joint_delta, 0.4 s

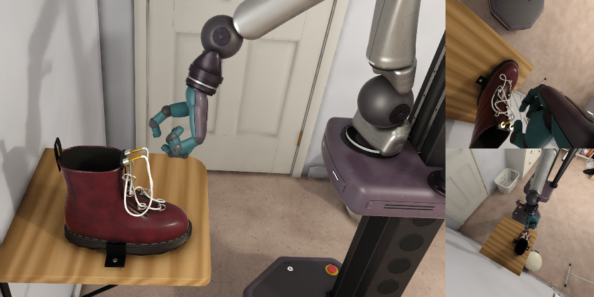R joints -15 15 -5 109 -150 -36 -7, 547 127 247, 83 19 -52, -55 29 -78, 8, tips 18 31 107, 18 63 108, 6 44 74, -10 40 66, -21 40 59. Torso joints 651. Base. Camera 507 815 748, -10 -80 -59, -99 5 11

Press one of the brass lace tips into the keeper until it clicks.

R287511334490368535714499t500500500i500500500m500500500r500500500l500500500 B500500500
